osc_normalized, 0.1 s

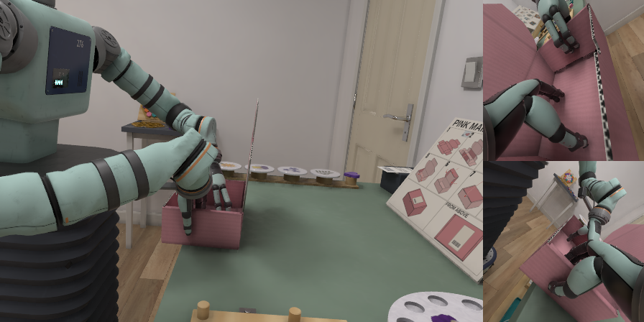R 394 -149 839, 1 16 -99, 3 99 16, 29, tips 13 20 104, 17 59 104, 4 64 104. L 426 -5 814, 2 -1 -100, -56 83 -2, 76, tips 14 3 103, 18 -86 105, 3 -85 105. Base. Camera 480 -812 1117, 1 98 -21, 100 1 8

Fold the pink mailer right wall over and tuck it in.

[0.000, -0.004, -0.006, -0.022, 0.002, -0.001, 0.94, 0.003, 0.015, -0.010, 0.000, -0.007, 0.000, 0.000, -0.020, -0.005, 0.000, 0.000, 0.000, 0.000, 0.000, 0.000, -0.92, 0.000, 0.000, 0.000, 0.000, 0.000, 0.000, 0.000, 0.000, 0.000, 0.000, 0.000, 0.000]
